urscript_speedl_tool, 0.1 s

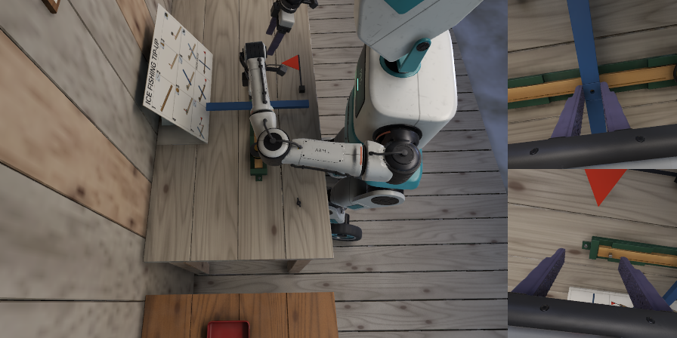R 25 950 916, -34 94 0, 0 0 -100, 89. L -27 1005 676, 0 100 0, 1 0 -100, 27. Base. Camera 1074, -4 92 38, 100 4 0

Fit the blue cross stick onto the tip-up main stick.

speedl(in_tool([0.000, 0.000, 0.000, 0.00, 0.00, 0.00]), a=5) # right
rq_move(77) # right
speedl(in_tool([-0.001, -0.006, 0.024, 0.00, 0.00, 0.00]), a=5) # left
rq_move(253) # left
set_base([0.000, 0.000, 0.00])
